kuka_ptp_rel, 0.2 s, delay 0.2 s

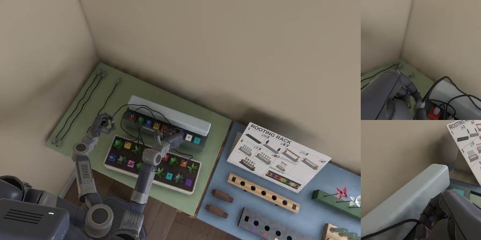R joints -21 21 13 83 -32 -50 95, 648 -153 150, 68 37 -64, 48 -88 0, 0, tips 18 40 105, 19 52 107, 7 45 63, -10 43 56, -22 42 51. L joints -77 82 114 117 -5 -40 -16, 528 105 241, 62 -52 -59, -64 -77 0, 1, tips 16 -35 105, 19 -57 108, 6 -45 63, -10 -43 56, -22 -42 51. Torso joints 627. Base. Camera 200 -272 1477, 36 7 -93, 40 -91 8

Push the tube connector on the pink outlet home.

R: PTP_REL {A1 -0.43, A2 0.34, A3 0.01, A4 -0.27, A5 -1.33, A6 -0.91, A7 1.55}
L: PTP_REL {A1 -0.04, A2 0.01, A3 0.00, A4 0.00, A5 -0.01, A6 0.05, A7 0.00}
L: GRIP(0.0)
L: SET_thumb({thumb_x 1.2, thumb_y 0.6, thumb_z 0.9})
